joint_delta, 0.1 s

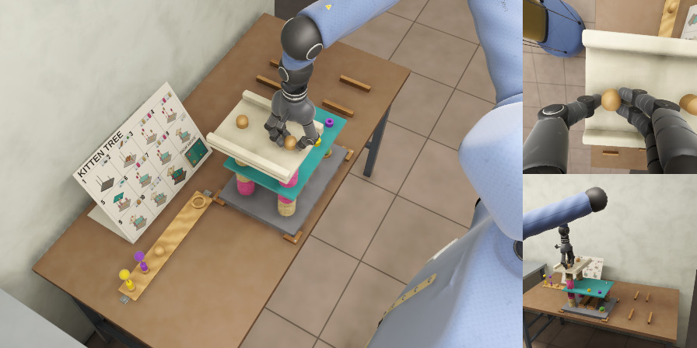R joints 115 44 -118 124 -72 9 156, 628 -229 378, 0 0 -100, 98 19 0, 22, tips 0 -23 176, 15 22 177, -15 21 177. Torso joints 794. Base. Camera 112 474 1501, 37 -42 -83, -76 -65 -1

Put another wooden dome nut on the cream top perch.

R493500507499492499620504t500498500i500503500m500503500 B500500500
